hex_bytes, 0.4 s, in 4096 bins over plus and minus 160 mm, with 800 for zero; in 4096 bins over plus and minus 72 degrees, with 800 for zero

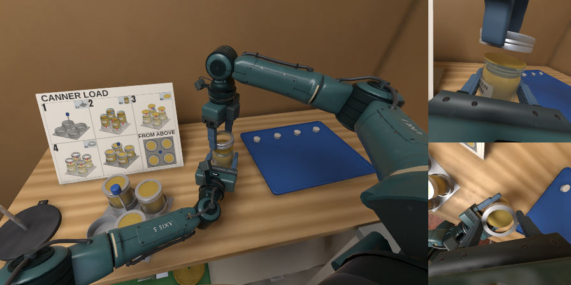R 20 356 442, 1 100 -1, 56 0 83, 71. L 31 434 451, 25 0 97, 97 0 -25, 67. Base. Head -27 40. Camera 547, 0 65 76, 100 0 0

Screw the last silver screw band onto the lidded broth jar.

7EE80082180080080070D8008008008008008007C1800800800800800
